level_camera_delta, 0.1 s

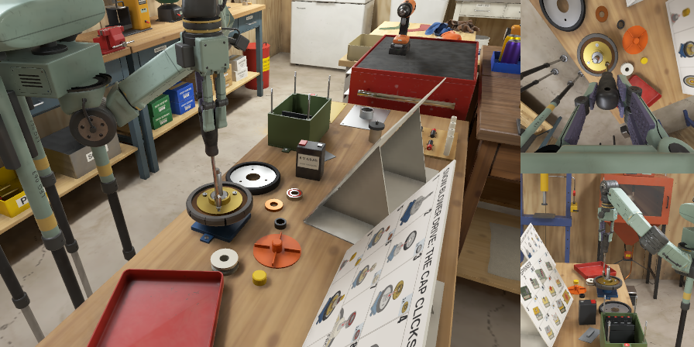R -101 279 661, -1 100 -2, 55 -1 -84, 31. Base. Camera 570, -1 53 85, 100 2 0

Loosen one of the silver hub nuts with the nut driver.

R501499502500558500491 B500500500
